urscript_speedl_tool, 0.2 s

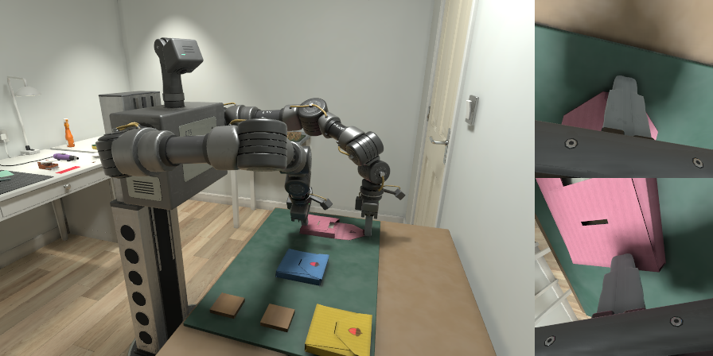R 117 480 969, 16 87 46, -28 49 -82, 0. L 317 500 930, 0 100 0, -33 0 -94, 0. Base. Camera 521, 0 32 95, 100 1 0

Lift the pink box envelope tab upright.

speedl(in_tool([0.000, 0.000, 0.000, 0.00, 0.00, 0.00]), a=5) # right
rq_move(255) # right
speedl(in_tool([-0.002, 0.000, -0.015, 0.00, 0.00, 0.00]), a=5) # left
rq_move(255) # left
set_base([0.000, 0.000, 0.00])
